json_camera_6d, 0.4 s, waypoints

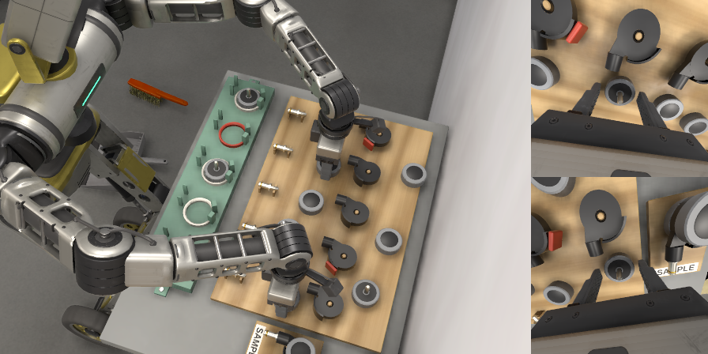R 40 221 1199, 0 53 85, -27 82 -51, 65. L 137 -35 1359, 0 53 85, -27 82 -51, 65. Base. Camera 1174, 0 -53 -85
{"right": {"position": [0.040, 0.221, 1.199], "rotation": [0.964, 0.227, -0.141, -0.267, 0.819, -0.508], "gripper": 0.065}, "left": {"position": [0.137, -0.035, 1.359], "rotation": [0.963, 0.228, -0.142, -0.269, 0.819, -0.507], "gripper": 0.065}, "base": [0.000, 0.000, 0.000]}

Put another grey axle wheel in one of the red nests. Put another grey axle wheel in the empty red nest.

{"right": {"position": [0.040, 0.224, 1.203], "rotation": [0.963, 0.227, -0.142, -0.268, 0.818, -0.508], "gripper": 0.065}, "left": {"position": [0.137, -0.032, 1.364], "rotation": [0.963, 0.228, -0.144, -0.269, 0.819, -0.507], "gripper": 0.065}, "base": [0.000, 0.000, 0.000]}
